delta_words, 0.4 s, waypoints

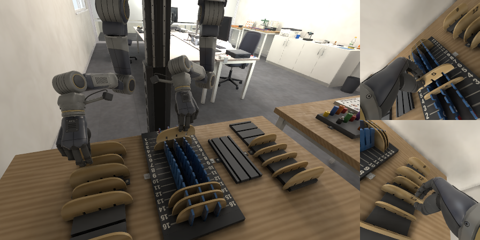R -271 418 356, 1 100 -3, 29 -3 -96, 14, tips 15 32 124, 24 61 125, 6 61 125, -10 40 66, -22 39 59. L 31 392 506, 2 100 -4, -29 4 96, 1, tips 15 -39 124, 23 -56 125, 6 -55 125, -10 -43 56, -22 -42 51. Base. Camera 517, 4 58 82, 100 -6 0

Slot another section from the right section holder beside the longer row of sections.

R left 3 down 1 away 2 tipaway 0 close 1t500500500i500500500m500500500r500500500l500500500 L left 2 down 8 tipaway 0 close 1t501484494i499508497m500508496r500500500l500500500
